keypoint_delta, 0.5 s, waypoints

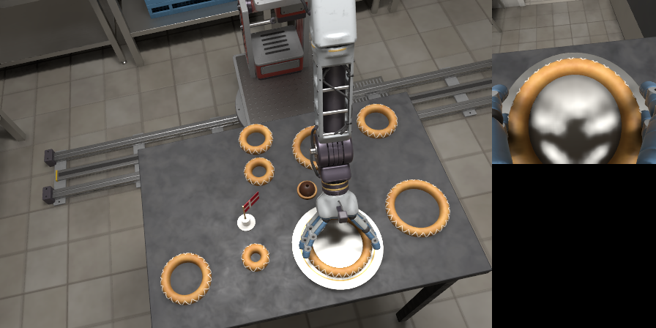R 125 1030 340, 6 77 -63, -100 0 -10, 126, tips 19 -82 142, 18 82 142, -18 86 140, -18 -86 140. Camera 1075, -8 87 49, 100 10 0

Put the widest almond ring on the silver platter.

R500512501501500500501500500t500500500i500500500m500454512r500547512
